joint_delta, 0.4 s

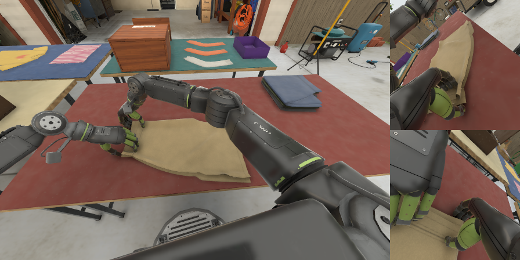R joints 83 -7 -83 48 90 -60 -20, 553 152 797, -2 -9 -100, 32 94 -9, 52, tips 15 13 124, 21 80 125, 4 80 125, -12 81 121, -28 82 109. L joints 64 61 -67 106 112 -64 -54, 418 181 799, 1 -12 -99, -3 99 -12, 50, tips 15 -14 125, 21 -79 125, 4 -79 125, -12 -80 122, -28 -82 109. Torso joints 280. Base. Head -14 50. Camera 96 -17 1244, 62 -16 -77, -24 -97 0

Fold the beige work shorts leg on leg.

R498512499515498498505485t500508500i500493500m500491500r500491500l500489500 L497493498500495506505477t500494500i500509500m500509500r500510500l500509500 B500500500
